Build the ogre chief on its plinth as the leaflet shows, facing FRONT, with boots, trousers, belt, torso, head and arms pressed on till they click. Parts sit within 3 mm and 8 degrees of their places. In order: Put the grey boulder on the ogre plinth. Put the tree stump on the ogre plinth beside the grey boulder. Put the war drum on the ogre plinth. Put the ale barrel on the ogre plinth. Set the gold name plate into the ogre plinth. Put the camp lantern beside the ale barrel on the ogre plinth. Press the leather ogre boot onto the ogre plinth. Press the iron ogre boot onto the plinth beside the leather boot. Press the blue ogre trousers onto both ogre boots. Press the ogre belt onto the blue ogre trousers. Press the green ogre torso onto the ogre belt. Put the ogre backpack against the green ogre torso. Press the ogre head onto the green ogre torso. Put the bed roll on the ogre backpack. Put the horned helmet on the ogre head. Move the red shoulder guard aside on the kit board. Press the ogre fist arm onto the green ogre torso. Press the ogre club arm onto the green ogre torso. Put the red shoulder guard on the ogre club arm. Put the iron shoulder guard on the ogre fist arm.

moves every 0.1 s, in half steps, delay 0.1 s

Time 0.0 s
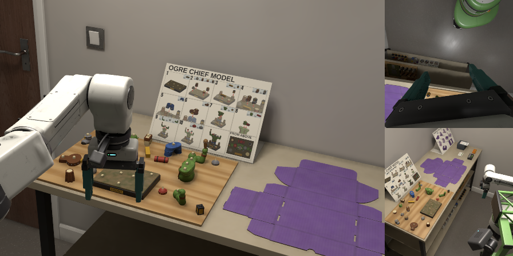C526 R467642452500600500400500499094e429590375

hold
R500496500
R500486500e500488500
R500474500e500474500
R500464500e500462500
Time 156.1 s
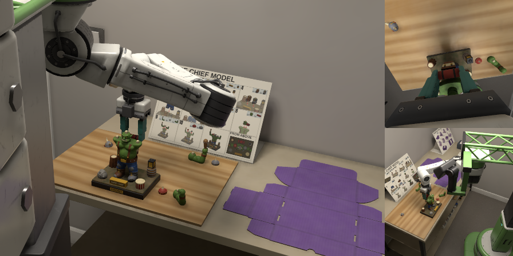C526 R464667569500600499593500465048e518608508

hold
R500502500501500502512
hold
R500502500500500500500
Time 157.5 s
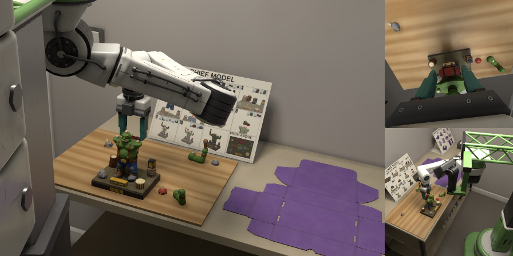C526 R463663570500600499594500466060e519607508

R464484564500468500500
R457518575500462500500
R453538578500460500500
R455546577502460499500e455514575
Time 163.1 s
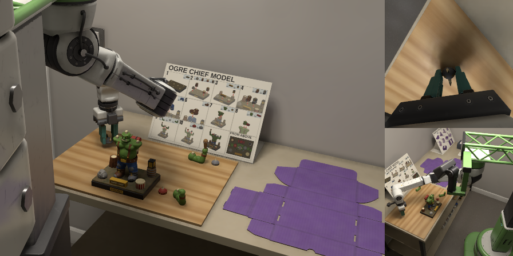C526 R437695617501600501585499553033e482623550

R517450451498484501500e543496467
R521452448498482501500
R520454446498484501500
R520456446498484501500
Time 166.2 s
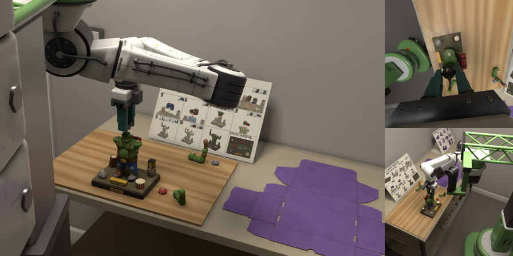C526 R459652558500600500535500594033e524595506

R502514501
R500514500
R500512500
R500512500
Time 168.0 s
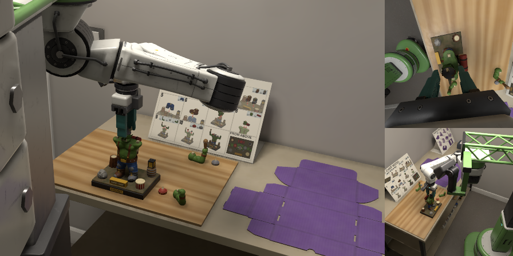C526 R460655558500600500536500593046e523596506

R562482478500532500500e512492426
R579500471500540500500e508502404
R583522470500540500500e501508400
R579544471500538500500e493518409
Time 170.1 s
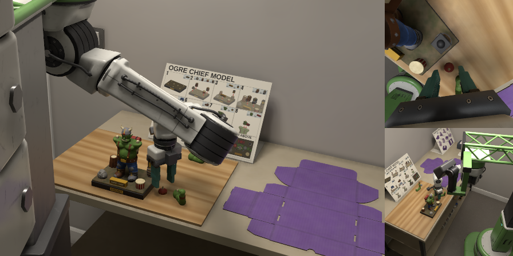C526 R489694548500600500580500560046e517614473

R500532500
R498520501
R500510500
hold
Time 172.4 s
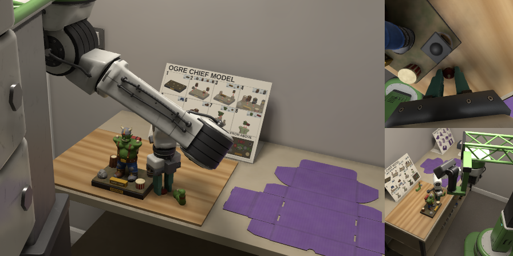C526 R489701548501600500580500560028e515617473

R501478502
R503460510
R507448523
R513450540
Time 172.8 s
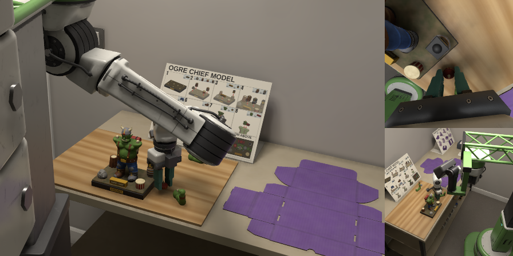C526 R490695550501600500580500560028e516615474

R518462555e511492545
R520476565
R520490565
R520512557
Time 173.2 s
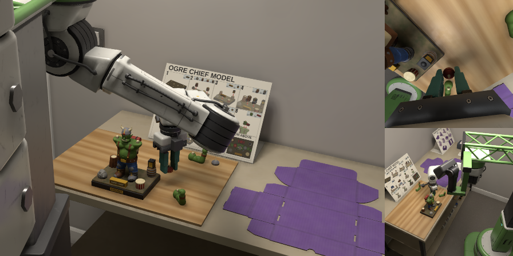C526 R493688560500600499580500561028e519612483

R515534546
R510544526
R503542510
R500530500
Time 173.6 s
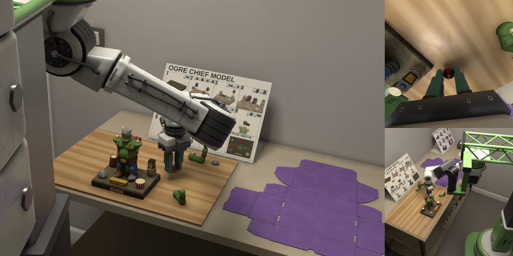C526 R496693569500600499580500561028e518614493

R499518498
R502508499
hold
hold
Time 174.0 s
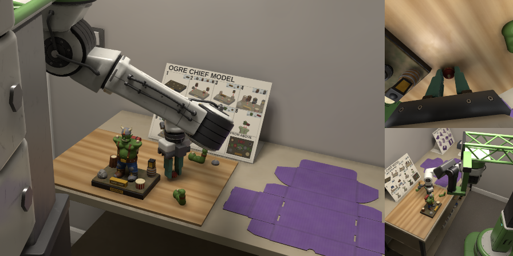C526 R497698570501600500580500560028e517616493

hold
R499506498
R499512498
R500514500
R500510500e494512500
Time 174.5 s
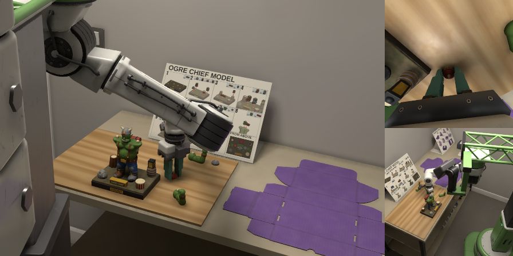C526 R497700569501600499580500560028e516617493

hold
R500502500
hold
hold
R500502500500500500519
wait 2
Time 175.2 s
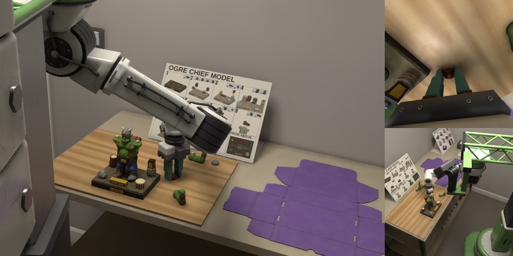C526 R497701569501600499580500561028e516618493

hold
hold
hold
hold
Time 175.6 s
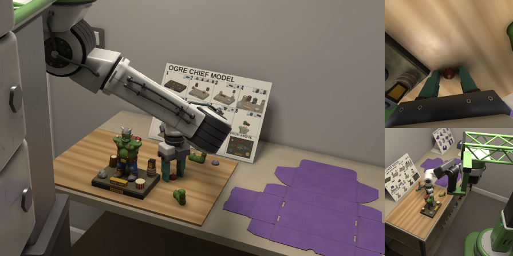C526 R497701570501600499580500561047e515618493

hold
R499486498
R500470494500502500500
R505452474500508500500
R508442454500512500500
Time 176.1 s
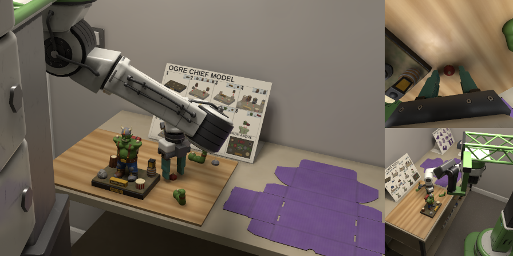C526 R497697568501600500580500560047e516617492

R511440437500514500500
R512444426500516500500e506476417
R514448423501518502500
R513454428501516502500
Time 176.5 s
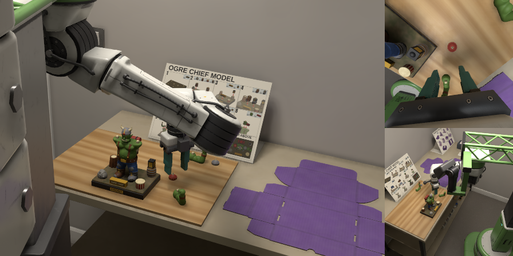C526 R499684554501600500587499550047e519611478

R510476441498514501500
R508500456498510501500
R504514478
R500514492
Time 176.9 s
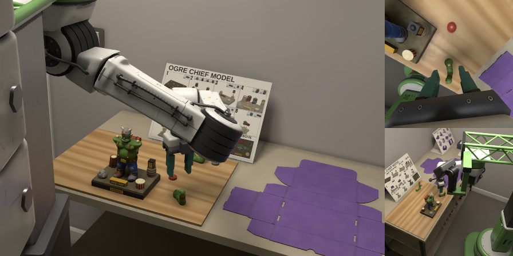C526 R501681543500600500591500542047e518607464

R500510500
hold
R500502500
hold
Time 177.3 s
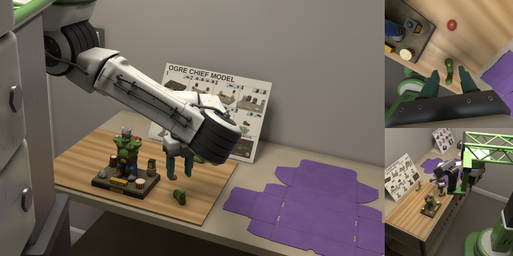C526 R501683543500600500591500542047e517608463

hold
hold
R500512500
R501526502e492518500
R501544502e488526501
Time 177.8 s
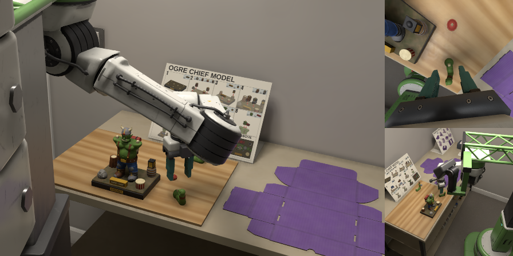C526 R501684543500600500591500542047e517608463

R500554500e486528502
R499556498
R499552498
R500538500
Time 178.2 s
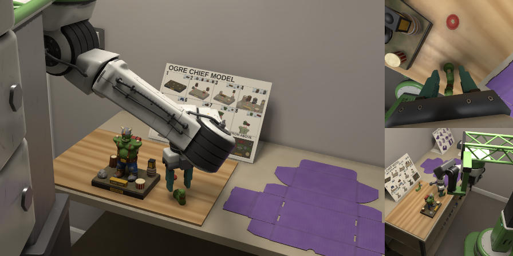C526 R501693543500600500591500542047e514614464

R500522500
R500510500
hold
hold
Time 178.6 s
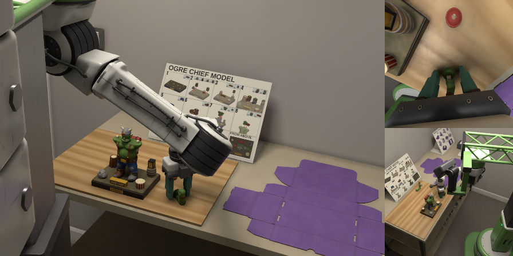C526 R501700543500600500591500542047e513616465

hold
R500498500500500500496
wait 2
R500500500
R500500500500500500496
hold
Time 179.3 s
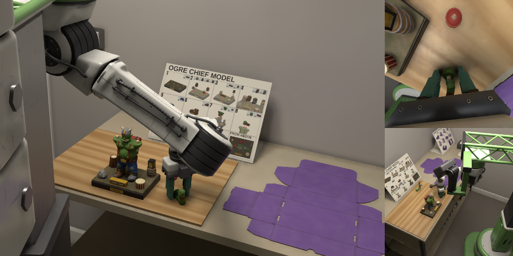C526 R501700543500600500591500542043e513616465

R500500500500500500496
hold
R500500500500500500496
hold
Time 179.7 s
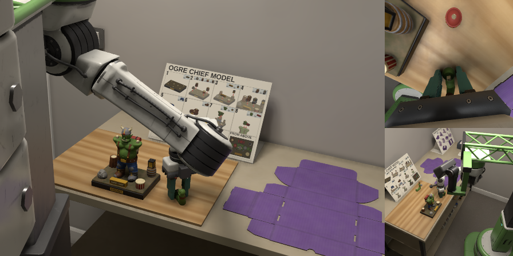C526 R501700543500600500591500542036e513616465

R500498500500500500496
hold
R500500500502500499496
hold
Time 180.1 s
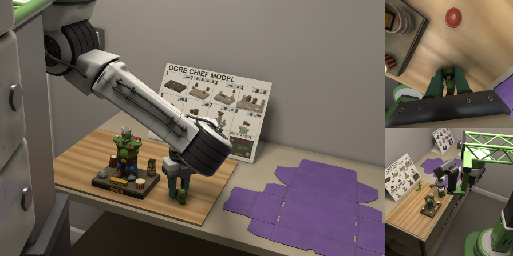C526 R501700543500600500591500542030e513616465

hold
hold
R500488500
R498476501
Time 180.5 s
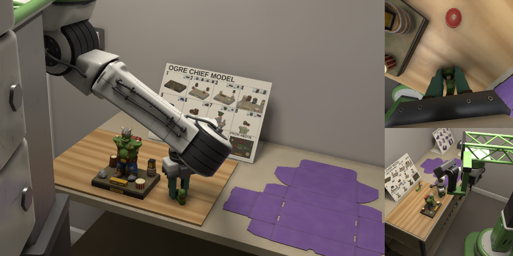C526 R501700543500600500591500542029e513616465

R498456501e509484495
R498440501498496501500e512478497
R492432502498490501500
R483430507500486500500
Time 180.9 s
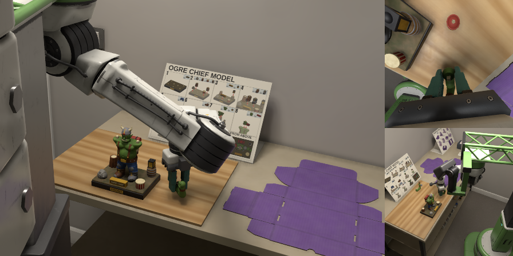C526 R501694543500600500591499542029e515613464

R476434509500480500500
R470438513500476500500
R465444516500474500500
R461446517500474500500e516480533
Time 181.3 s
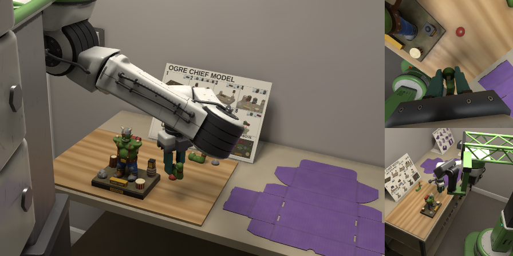C526 R497679545500600500585500553029e519605467

R457450518500472500500
R455454519500470500500
R454456519498470501500
R454458519498470501500
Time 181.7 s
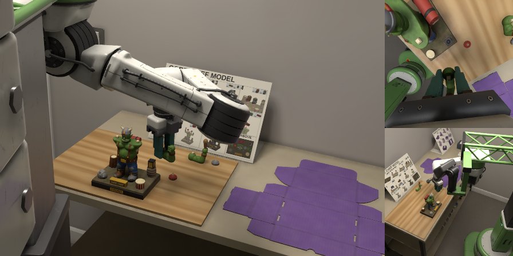C526 R489668548501600501572499569029e523600474

R452460520500470500500
R450462520501468502500
R450466520501468502500e503490555
R454474519500470500500e501494554
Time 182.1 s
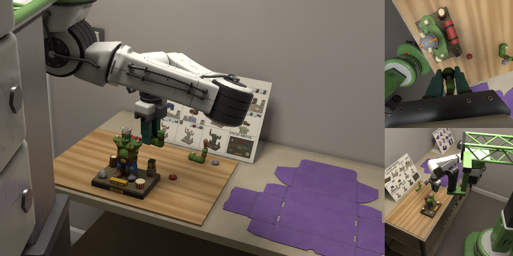C526 R477658553500600500552500586029e525596486

R463494517500476500500
R476512511500484500500
R489518505
R498514501
